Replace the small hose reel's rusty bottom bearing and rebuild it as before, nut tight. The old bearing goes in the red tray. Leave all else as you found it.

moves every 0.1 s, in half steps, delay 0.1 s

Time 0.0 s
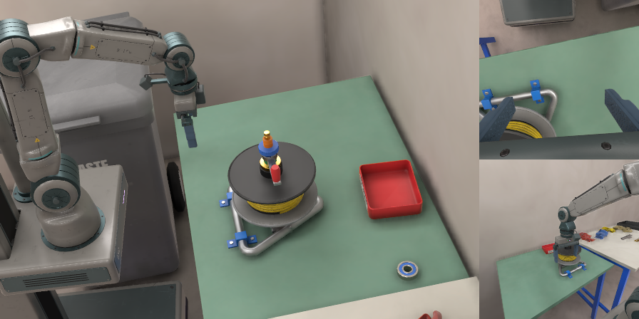C543 R440796595500600500496500600110e363707568

hold
R498488497
R494472490501500497500
R489448481501500495500
R483426475500500493500
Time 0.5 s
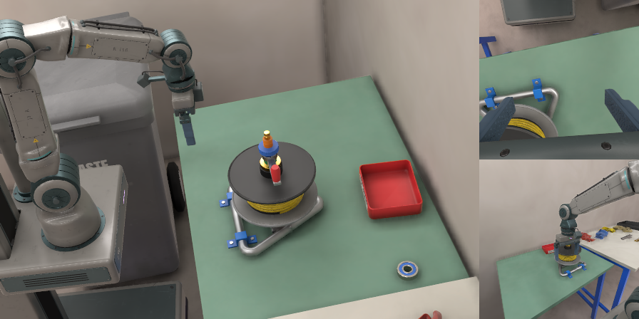C543 R439792593501600500496500600110e361706568

R481414472500500493500
R479410468499498494500
R481408467499498494500
R481408467500500493500
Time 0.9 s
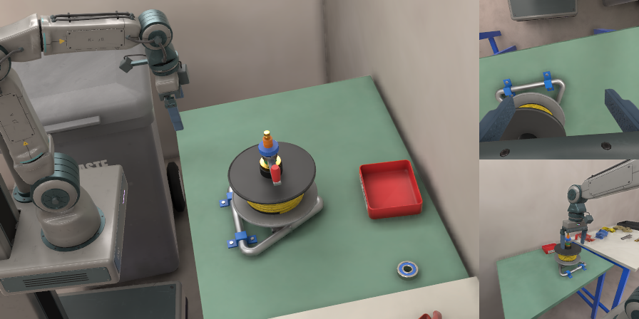C543 R435774587506600500495500600110e349707565

R479408468500500493500
R479408468500498493500
R480408470500498493500
R482408469500500493500
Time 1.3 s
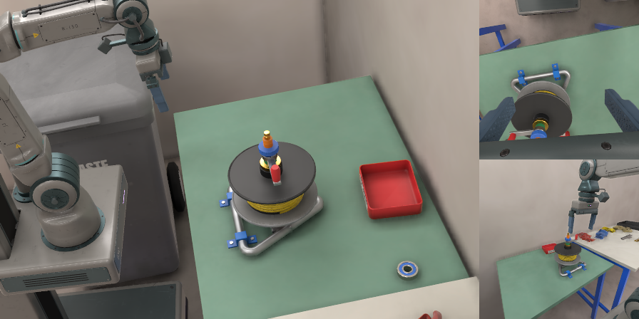C543 R431754580512599501494500600110e340708563

R482410469500500493500
R482414469500500493500
R483428475499500494500
R490448483500500496500
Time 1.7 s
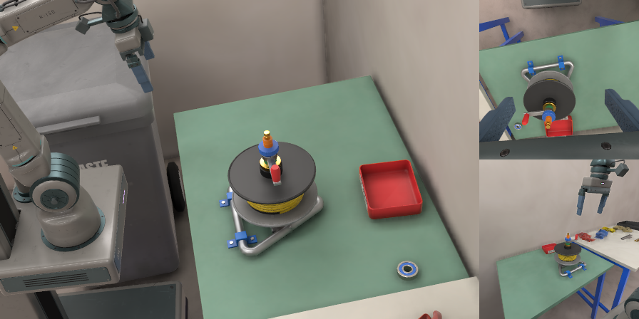C543 R426735574518598501494500600110e336709563

R494472490
R497490495
R500498500
hold
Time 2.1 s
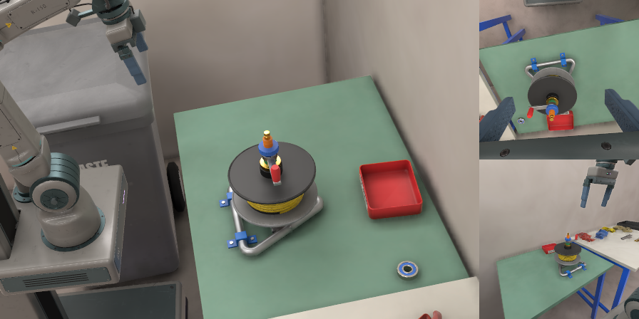C543 R425729572519598501494500600110e336709563

hold
hold
R500500500500500507464
R497502499498500513500
R497502499499500514500
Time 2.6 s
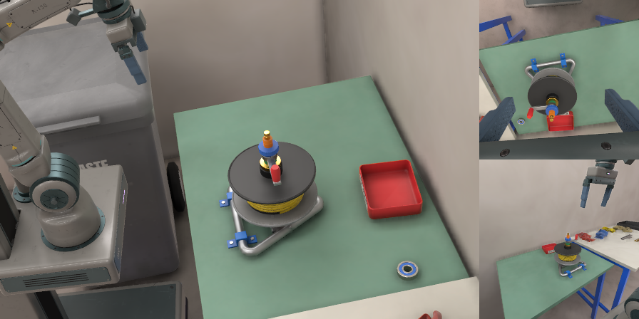C543 R425729572517598501494500600110e337709563

R496500500500500512500
R497500499500500507500
hold
hold
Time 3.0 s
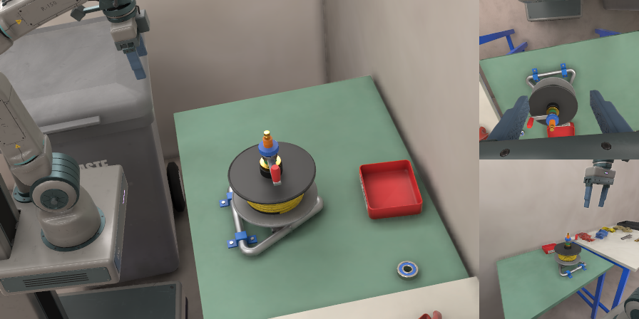C543 R425729572509600501494500600074e341708563

R500500500500500500464
hold
hold
hold
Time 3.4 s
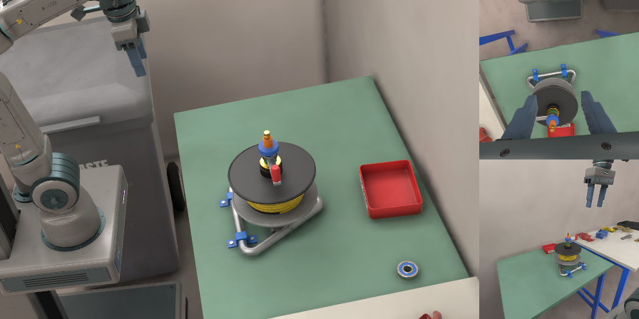C543 R425729572509600500494500600039e341708563

hold
hold
R517508497500502500500
R539518495500506500500
R563528493499514503500
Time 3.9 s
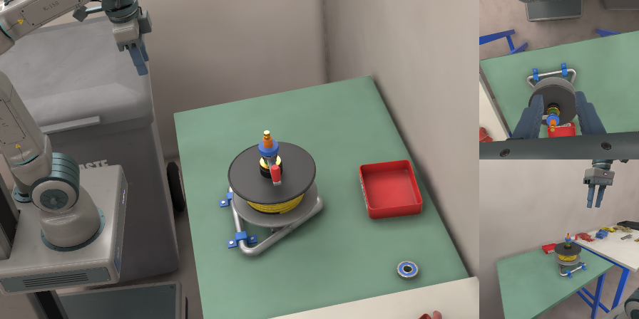C543 R427730572509600500495500600038e342708563

R578536491499520503500
R587542490501524502500
R589544489501526502500
R589546489500530504500
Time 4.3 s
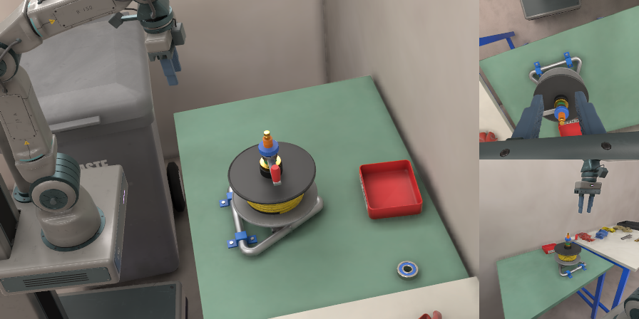C543 R444738570507600499511500599038e354706565

R587550490500532504500
R583558490501534502500
R574564491501534502500
R568570492502532503500
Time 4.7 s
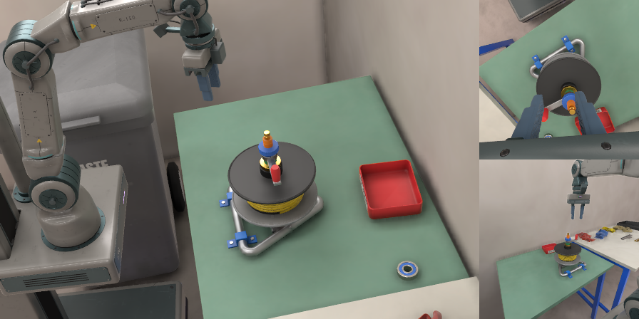C543 R462750568503600498534500594038e372707567

R566576493502532503500
R561578494501530502500
R559580493501528502500
R557578494501524502500
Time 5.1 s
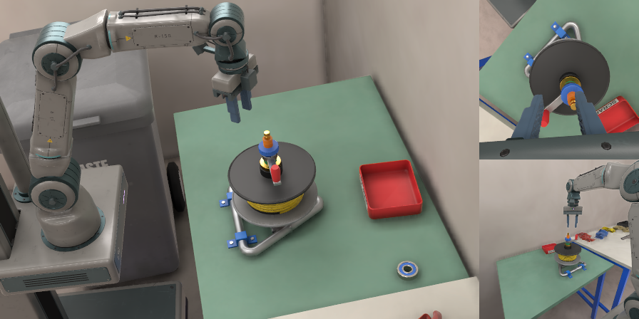C543 R475766566500600499555501584038e386711568

R552572494503520501500
R542554496502514499500
R528536497500510500500
R513518499
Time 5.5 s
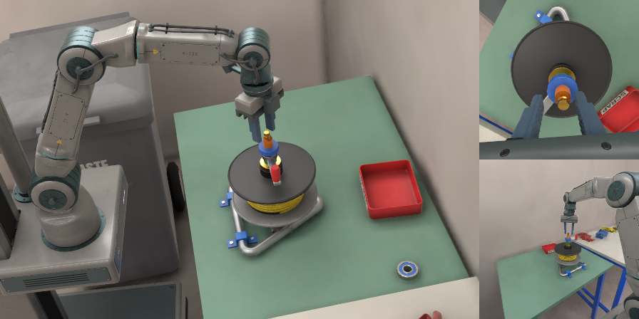C543 R486780565499600500566500576038e398715568

hold
hold
hold
R498512501
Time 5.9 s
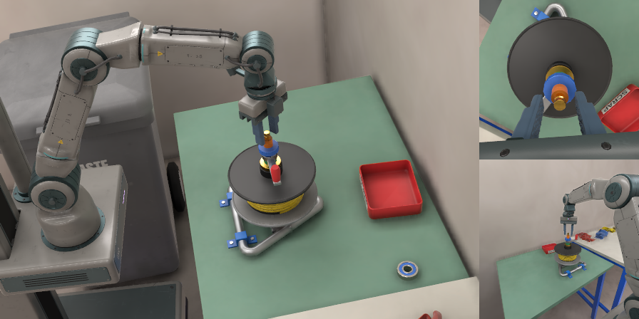C543 R487781565499600500566501575038e400716568

R498522501
R498526501
R498524501
R500514500
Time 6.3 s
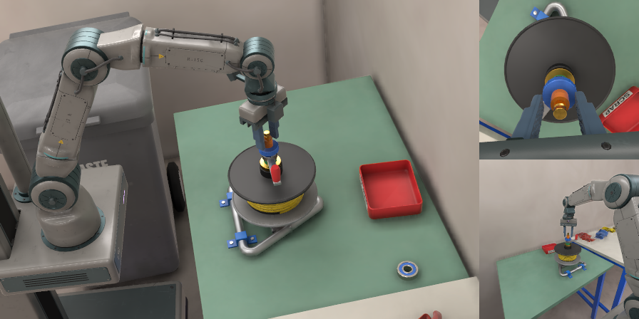C543 R486786565499600500566501575038e400716568

hold
R500500500
R500500500500500500462
hold
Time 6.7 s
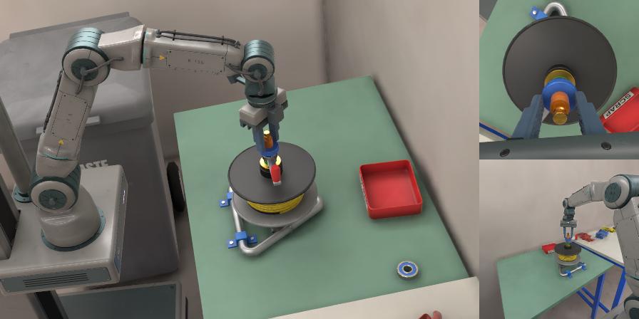C543 R486787565499600500566501575038e400716568

hold
hold
R499498498
R499488498
R499476498
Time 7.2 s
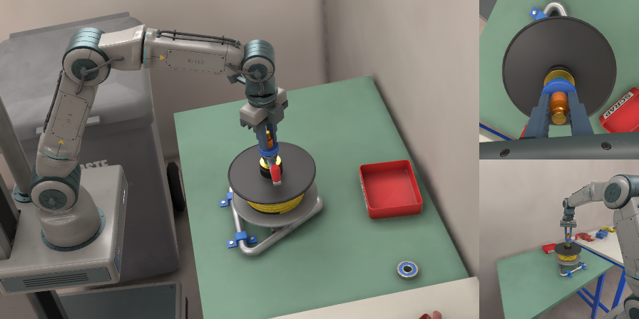C543 R486787565499600500566501575021e400716568

R499460498
R496448500500502500500
R483472503500506500500
R463488508500510500500
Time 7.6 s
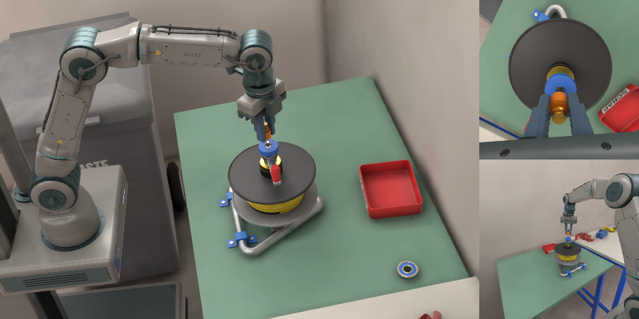C543 R486780565499600500567501574021e399716568

R437510512500516500500
R420536515500524500500
R413556515500532500500
R415564514500536500500
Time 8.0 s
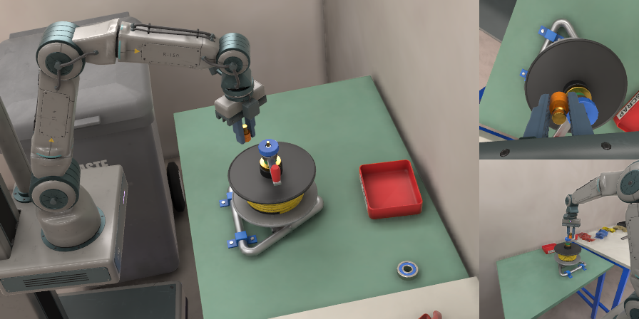C543 R472784568500600500577500563021e388711568

R424568513501538502500
R430568511501538502500
R436568510500538500500
R439570511500536500500
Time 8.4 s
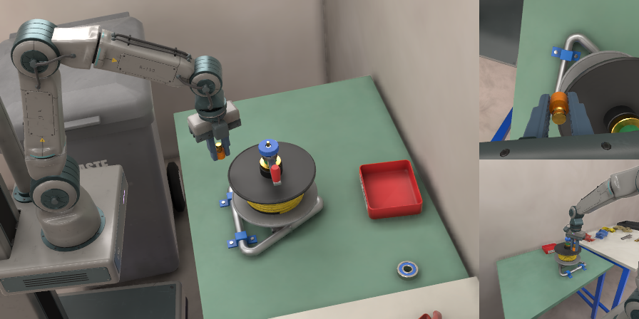C543 R456799571499600500592500539021e376708568

R443576511500536500500
R445580509500538500500
R449586507500538500500
R453594507500536500500
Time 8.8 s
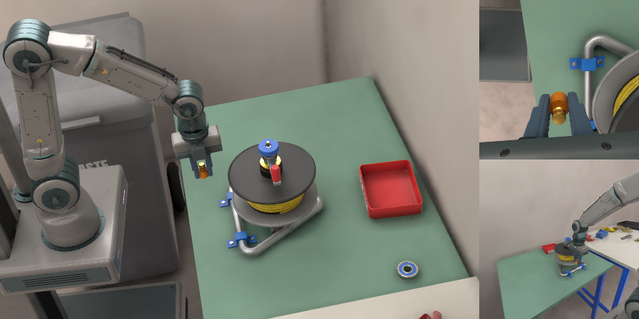C543 R443816573500600500599500513021e372707568

R462600506501532502500
R473598505500526500500
R488582503500516500500
R496562500500508500500
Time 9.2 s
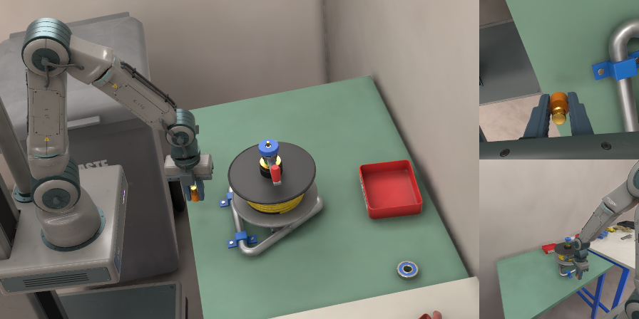C543 R436837574499600500600501491021e380709570

R500542500
R500526500
R498512501
hold
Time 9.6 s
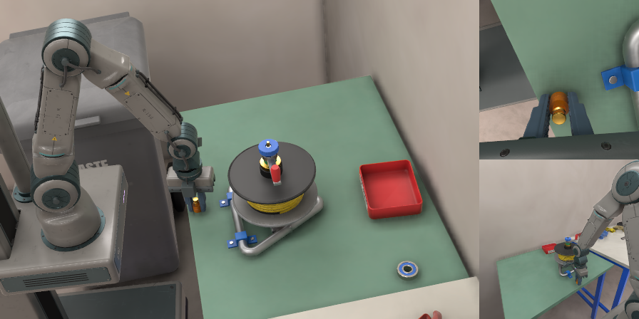C543 R436845574499600500599501489021e389712572

R500502500
hold
R500500500
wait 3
R500500500500500500517
hold
hold
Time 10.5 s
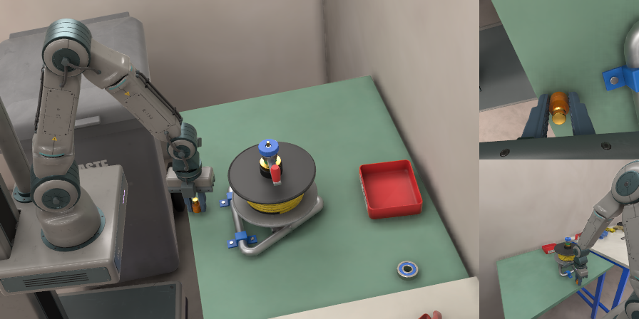C543 R436845574499600500599501489037e389712572

hold
R500498500
R500482500
R502460499500502500524
R503430498500506500500
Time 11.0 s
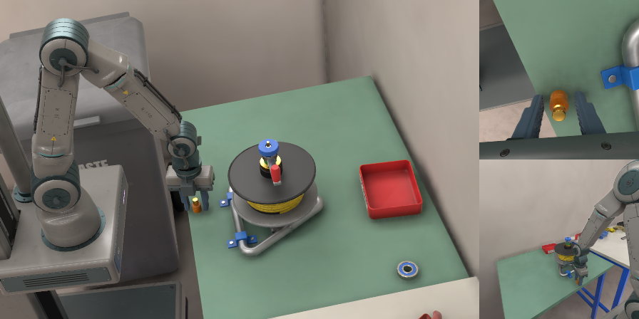C543 R436842574499600500599501489038e388711572

R506408499500514500500
R515396498500526500500
R527394495500538500500
R543398493500548500500
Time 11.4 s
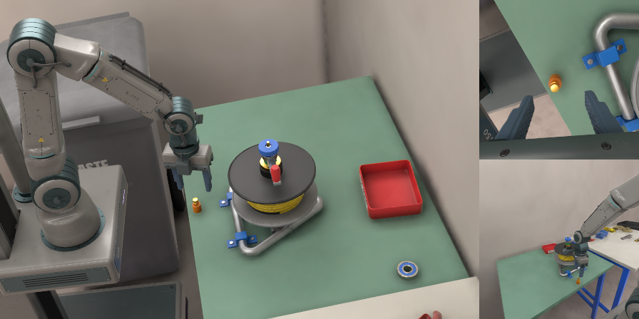C543 R438822574500600500597500474062e373708569

R552404490500554500500
R563410488500558500500
R569414487499562503500
R574420488499564503500
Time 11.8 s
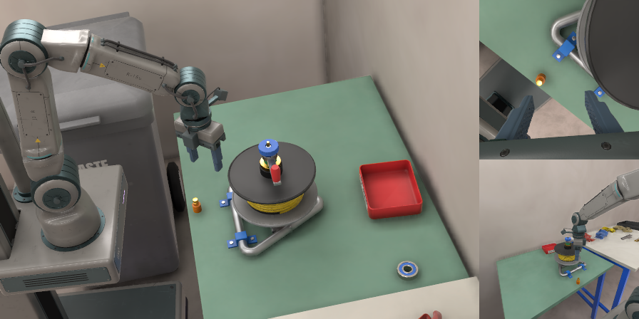C543 R450802572500600500579500438062e370707567

R581424487500562500500
R587432485499560498500
R591440485500558500500
R594456486500550500500
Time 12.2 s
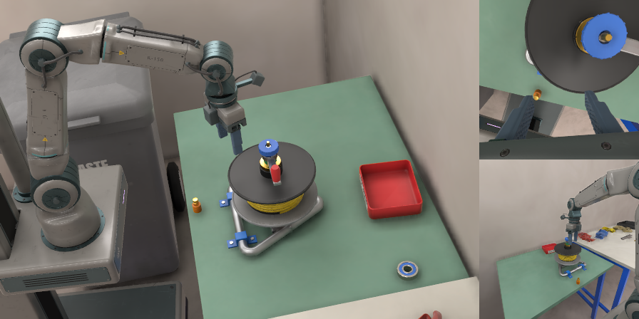C543 R467786569499600500543500410062e380709569

R592476482500542500500
R573508486500534500500
R550538491499526498500
R526550496499514498500
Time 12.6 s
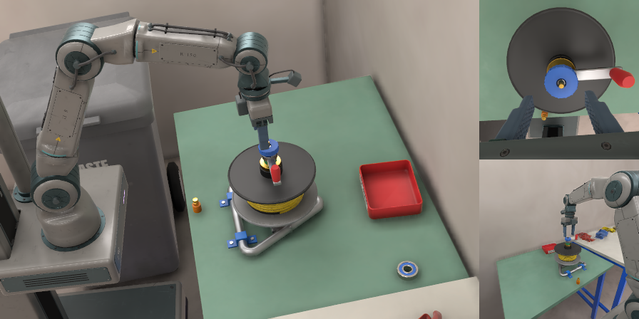C543 R483782566499600500517500402062e397715572

R509550499
R500534500
hold
R500500500
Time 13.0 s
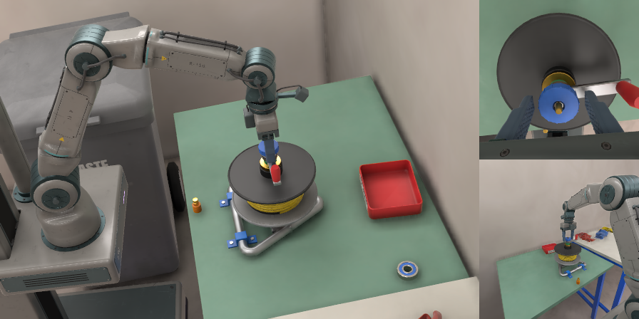C543 R486791565499600500511500401062e401717572

hold
R500500500500500500460
R500500500500500500460
R500500500500500500460
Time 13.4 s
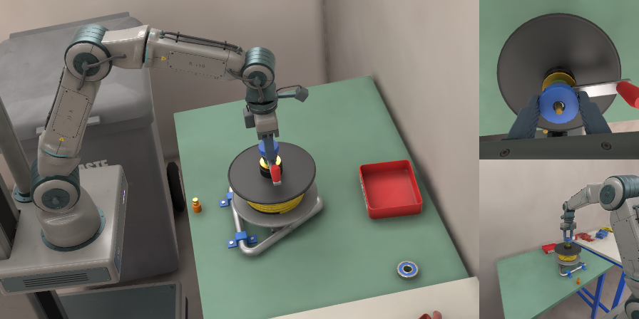C543 R486791565499600500511500401045e401717572

R500500500500500500490
R500500500500498500490
R500500500500464500490
R500500500500422500500
R500500500500398500500
R500500500500392500500
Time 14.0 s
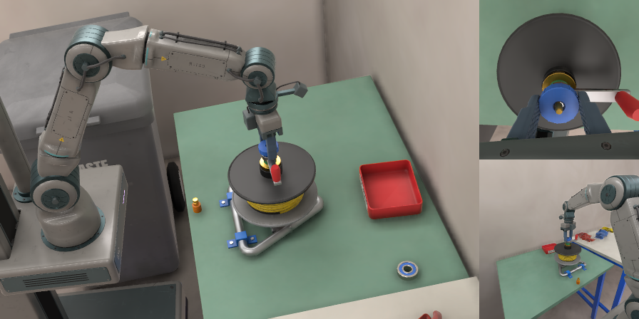C543 R486791565499600500537500407045e401717571

R500500500500392500500
R500500500500392500500
R500500500500392500500
R500500500501394502500
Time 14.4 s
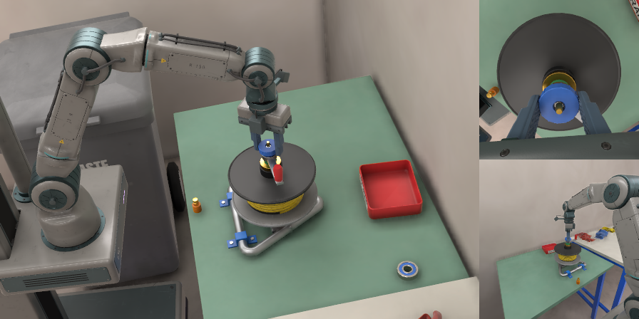C543 R486791565500600499592500462045e401717568

R498500501501394502500
R498500501500392500500
R497500499500392500500
R497500499501394502500
